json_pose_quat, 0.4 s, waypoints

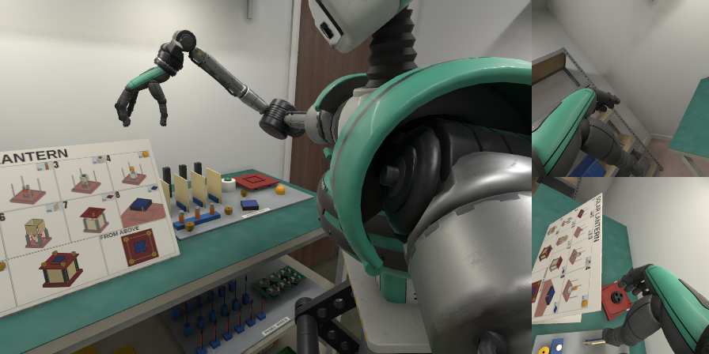R 560 -284 308, 0 0 -100, 94 34 0, 72, tips 15 4 124, 21 90 126, 4 90 125, -12 91 122, -27 91 108. L 569 385 334, 64 1 -77, -77 0 -64, 96, tips 15 12 123, 21 -106 124, 4 -106 125, -13 -107 122, -28 -104 102. Base. Camera 188 455 416, 8 -95 -30, -99 -9 4
{"right": {"position": [0.560, -0.284, 0.308], "rotation": [0.001, -0.576, -0.817, 0.000], "gripper": 0.072, "thumb": [0.015, 0.004, 0.124], "index": [0.021, 0.090, 0.126], "middle": [0.004, 0.090, 0.125], "ring": [-0.012, 0.091, 0.122], "little": [-0.027, 0.091, 0.108]}, "left": {"position": [0.569, 0.385, 0.334], "rotation": [0.243, -0.667, 0.663, -0.239], "gripper": 0.096, "thumb": [0.015, 0.012, 0.123], "index": [0.021, -0.106, 0.124], "middle": [0.004, -0.106, 0.125], "ring": [-0.013, -0.107, 0.122], "little": [-0.028, -0.104, 0.102]}, "base": [0.000, 0.000, 0.000]}

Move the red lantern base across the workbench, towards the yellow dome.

{"right": {"position": [0.559, -0.284, 0.308], "thumb": [0.015, 0.003, 0.125], "middle": [0.004, 0.091, 0.125], "ring": [-0.012, 0.090, 0.122], "little": [-0.027, 0.093, 0.108]}, "left": {"position": [0.568, 0.385, 0.334], "rotation": [0.244, -0.667, 0.662, -0.240]}, "base": [0.051, 0.036, 0.004]}
